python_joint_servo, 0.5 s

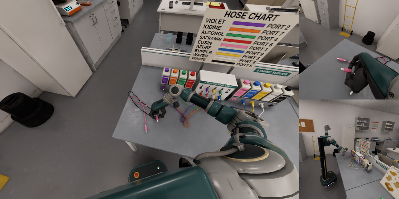R joints 24 51 -45 98 95 -70 -41, 380 -139 879, -39 11 -91, 30 95 -1, 2, tips 17 35 106, 19 58 107, 6 44 63, -10 43 56, -22 41 51. Torso joints 805. Base. Head -15 56. Camera 121 -23 1514, 54 -14 -83, -26 -97 0
arm.servo_j([0.425, 0.897, -0.788, 1.711, 1.657, -1.214, -0.721])
arm.gripper.move(0.002)
arm.move_thumb(0.017, 0.035, 0.106)
arm.move_index(0.019, 0.058, 0.107)
arm.move_middle(0.006, 0.044, 0.063)
arm.move_ring(-0.010, 0.043, 0.056)
arm.move_little(-0.022, 0.041, 0.051)
torso.move(0.805)
base.move(0.000, 0.000, 0.000)
head.move(-0.262, 0.978)

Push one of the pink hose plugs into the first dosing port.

arm.servo_j([0.207, 1.127, -0.696, 1.939, 1.428, -0.730, -0.137])
arm.gripper.move(0.000)
arm.move_thumb(0.017, 0.041, 0.103)
arm.move_index(0.020, 0.050, 0.103)
arm.move_middle(0.006, 0.045, 0.062)
arm.move_ring(-0.010, 0.043, 0.055)
arm.move_little(-0.021, 0.041, 0.052)
